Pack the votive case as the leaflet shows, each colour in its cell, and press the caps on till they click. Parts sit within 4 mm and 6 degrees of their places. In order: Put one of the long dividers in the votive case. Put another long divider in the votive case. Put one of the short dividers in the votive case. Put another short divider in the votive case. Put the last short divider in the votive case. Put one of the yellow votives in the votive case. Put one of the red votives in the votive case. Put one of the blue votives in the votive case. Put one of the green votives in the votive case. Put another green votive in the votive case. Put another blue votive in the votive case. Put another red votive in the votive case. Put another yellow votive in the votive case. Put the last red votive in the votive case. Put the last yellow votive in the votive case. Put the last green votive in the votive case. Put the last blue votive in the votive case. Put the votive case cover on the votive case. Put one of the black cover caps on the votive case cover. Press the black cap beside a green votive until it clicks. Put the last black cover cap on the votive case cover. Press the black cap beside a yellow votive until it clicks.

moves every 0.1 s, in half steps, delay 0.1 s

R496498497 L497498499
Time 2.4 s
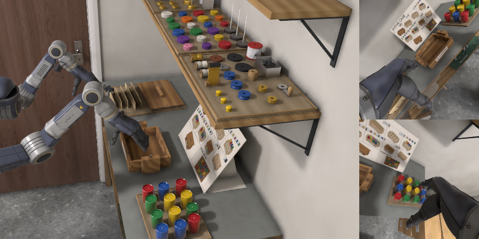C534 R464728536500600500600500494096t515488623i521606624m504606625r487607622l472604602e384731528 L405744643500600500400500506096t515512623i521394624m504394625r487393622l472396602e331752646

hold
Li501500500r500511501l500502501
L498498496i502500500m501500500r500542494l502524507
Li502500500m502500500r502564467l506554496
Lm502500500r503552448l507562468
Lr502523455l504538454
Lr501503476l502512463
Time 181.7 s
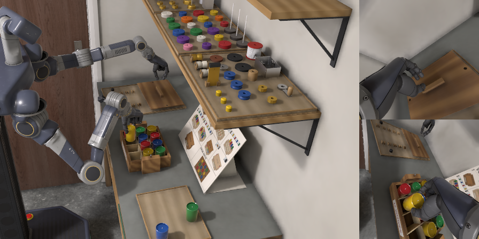C534 R457772621500600500548500588025t515519624i516572626m506545563r490542556l478542551e424775547 L486774747500600500406500467016t515468624i523437625m506438625r490460566l479461560e386736719

hold
R500508500
R500520500
R500534500
R499542498
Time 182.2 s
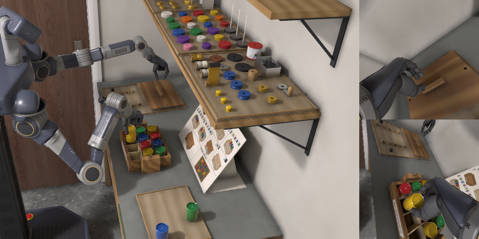C534 R457774621500600500548500588025t515519624i516572626m506545563r490542556l478542551e423776547 L486774747500600500406500467016t515468624i523437625m506438625r490460566l479461560e386736719

R496548497
R497546499t502518496r500501499
R499532498
R499516498
hold
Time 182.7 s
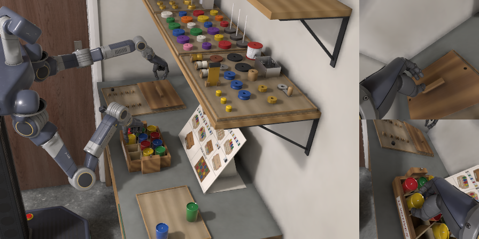C534 R457786622500600500548500588025t516519624i516572626m506545563r490543556l478542551e415782546 L486774747500600500406500467016t515468624i523437625m506438625r490460566l479461560e387736719

hold
hold
R499500498500498500500t501509499i501491498
Rt499500500i500499500
R498500496500498500500t500499500i500502500
R498496496t500497500i500503500
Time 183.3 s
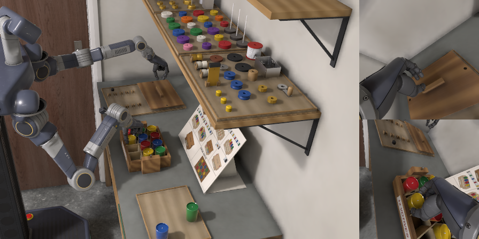C534 R457787622500600500548500588026t516518624i515573626m506545563r490543556l478542551e414782545 L486774747500600500406500467016t515468624i523437625m506438625r490460566l479461560e387736719

R501474493t500496500i500503500e520484495
R508454485t500493500i500508500m500499503r500499502l500499501
R526462457500510500500t500492500i500510500m500499506r500498506l500498504
R543482428501522502500r500499504l500499503
R552492413501526502500m500500506r500497504l501499505
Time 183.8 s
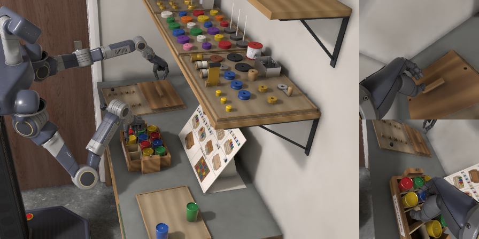C534 R460780617500600500549500587037t516511624i515582626m506544566r490542558l478541553e418779544 L486774747500600500406500467016t515468624i523437625m506438625r490460566l479461560e387736719

R555498410500526500500m500500506r500499505l501499504
R555500412499528498500l501499504
R555500412500528500500t499500500l500500502
R554498413500528500500r500500502l500500501e497492470
R554498413499528498500r500500501l500500501e499488470
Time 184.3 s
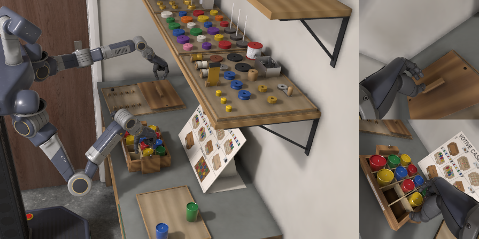C534 R475780594500600500570500571043t516507624i515586626m506544574r490540565l479539559e415779536 L486774747500600500406500467016t515468624i523437625m506438625r490460566l479461560e387736719

R554500413499528498500
R555500412500528500500
R555498412500528500500
R554498413500528500500
R554498413499528498500
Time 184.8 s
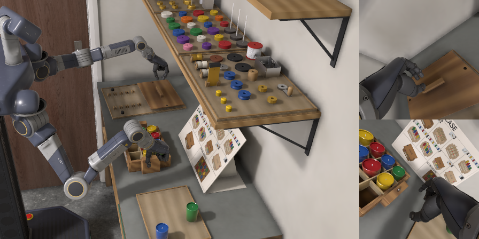C534 R491779570500600501586500551043t515507624i515586626m506544574r490540566l479539560e415776530 L486773747500600500406500467016t515468624i523437625m506438625r490460566l479461560e386736719

R555498414499526498500
R554498413498528501500
R554500413500528500500
R554500413499528498500e517470481
R554498413499528498500e521466479
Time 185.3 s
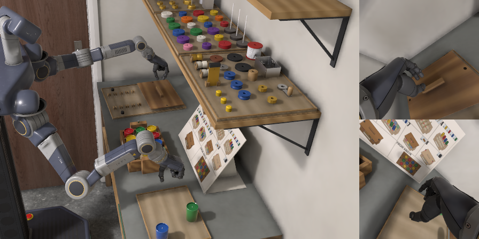C534 R506779547499600501596501527043t515507624i515586626m506544574r490540566l479539560e419771525 L486773747500600500406500467016t515468624i523437625m506438625r490460566l479461560e386736719

R554498413499528498500
R555500414499528498500
R553504420499528498500
R545510428499526498500
R526508457
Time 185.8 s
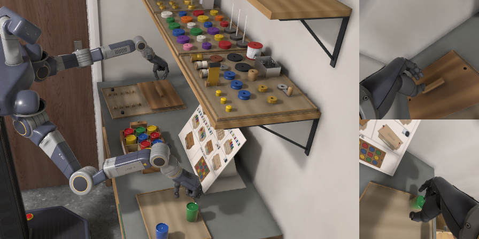C534 R522780523499600501600501500043t515507624i515586626m506544574r490540566l479539560e425761521 L486773747500600500406500467016t515468624i523437625m506438625r490460566l479461560e386736719

R507502486499504498500
hold
hold
hold
hold
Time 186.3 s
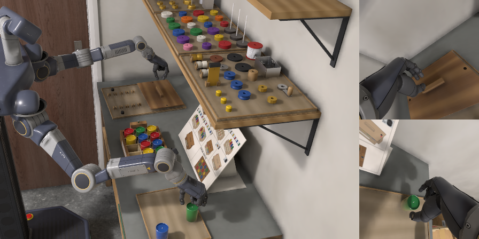C534 R525781517500600500600500494043t515507624i515586626m506544574r490540566l479539560e427759521 L486773747500600500406500467016t515468624i523437625m506438625r490460566l479461560e386736719

R499498503
R498498505
hold
hold
hold
R496514497t500504500i499497500
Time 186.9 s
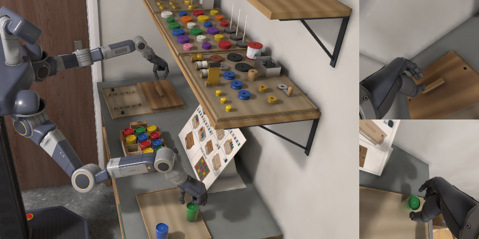C534 R525781518500600500600500494043t515507624i515586626m506544574r490540566l479539560e427759521 L486773747500600500406500467016t515468624i523437625m506438625r490460566l479461560e386736719

R496528495i499496500
R494528496t500504500i500496500
R496518500t500504500i500496500
R497508499498500501500i500496500
Rt500503500i500495500
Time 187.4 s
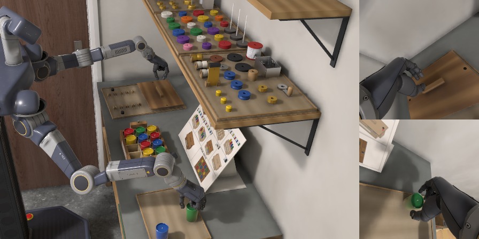C534 R525787518500600500600500494035t515512624i515581626m506544574r490540566l479539560e425761522 L486773747500600500406500467016t515468624i523437625m506438625r490460566l479461560e386736719

Rt500503500i500495500
Rt500504500i500494500
Rt500504500i500494500
Rt500504500i500499500
Rt501500500i500497500
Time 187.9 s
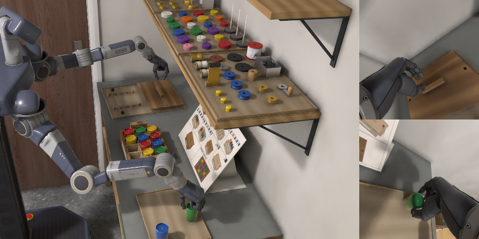C534 R525787517499600500600501494028t515517624i515575626m506544574r490540566l479539560e425761522 L486773747500600500406500467016t515468624i523437625m506438625r490460566l479461560e386736719

Rt501507499i501491498m500500499l500500499
Rt501513498i502484497m500500497r500500497l500500497
R498492501t501518497i502481496l501500497
R498460501m500500497r500500497
R498424501t501519497i502482496m500500497r500500497l501501498
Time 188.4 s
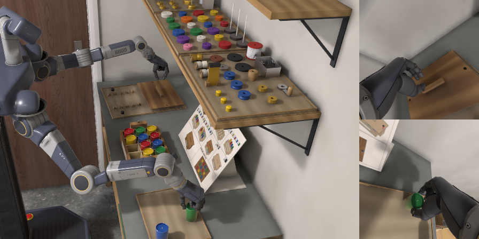C534 R525787517499600500600501494026t515517624i515572625m506544572r490540563l479539557e426761522 L486773747500600500406500467016t515468624i523437625m506438625r490460566l479461560e386736719

R493408508t501519496m500500497r500500497l501501498
R484414518m500500497r500500497l500500498e514466491
R469430541500492500500m500500497r500500497l500500498e504484494
R452450563500482500500e496506500
R442470578501472502500m500500497r500501498l500501498e492522506
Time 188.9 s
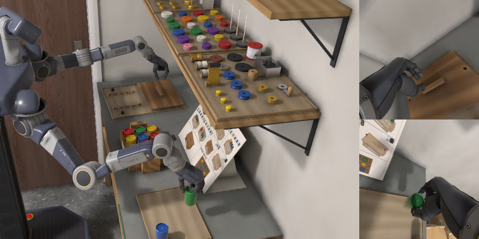C534 R522767522500600499600500496025t515518624i515572626m507544567r491540560l479540554e428754520 L486773747500600500406500467016t515468624i523437625m506438625r490460566l479461560e386736719

R438486585501468502500e489528510
R436494590503466501500e485532511
R435498591503464501500m500501498r499501499l500501499
R434500589501464502500
R436500588500464500500
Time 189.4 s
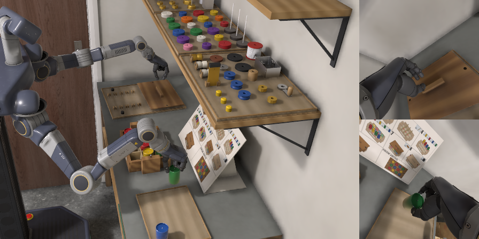C534 R505762545500600500597500525025t515518624i515572626m507544564r490541557l479541552e425762522 L486774747500600500406500467016t515468624i523437625m506438625r490460566l479461560e386736719

R436500590500464500500r500501499l500501499
R436500590501464502500
R436500588501464502500
R436498588501466502500r500502499e500510520
R436498588501466502500e503508521
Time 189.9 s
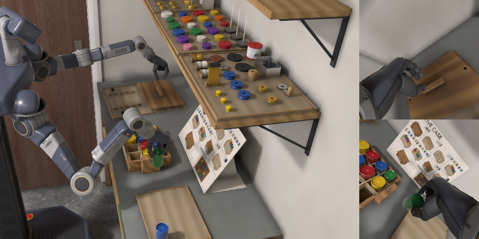C534 R488763569500600499583500555026t515518624i515572626m507545563r490542556l478542551e423768528 L486773747500600500406500467016t515468624i523437625m506438625r490460566l479461560e386736719

R436498588501466502500e506508526
R436500588501464502500e509506529
R437500587502464499500
R437508585502466499500
R440518579501470502500
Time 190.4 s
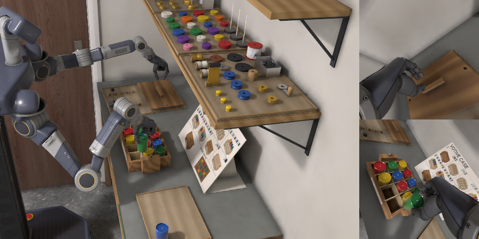C534 R471763593500600500561500579026t515518624i515572626m507545563r490543555l478542551e424770535 L486774747500600500406500467016t515468624i523437625m506438625r490460566l479461560e386736719

R454536562501482502500
R470546539
R485532516
R495510503
hold
